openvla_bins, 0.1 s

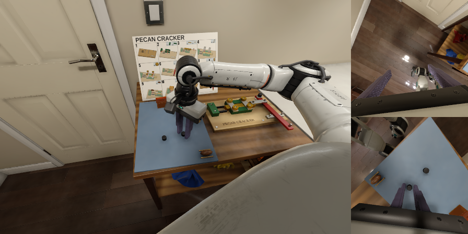R 32 62 523, 0 70 72, -75 -47 46, 28. L -440 184 173, 0 69 72, 66 -54 52, 128. Base. Head -29 46. Camera 442, 0 -70 -72

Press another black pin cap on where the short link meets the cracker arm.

128 128 128 128 128 128 55 128 128 128 128 128 128 255 128 128 128 128 128
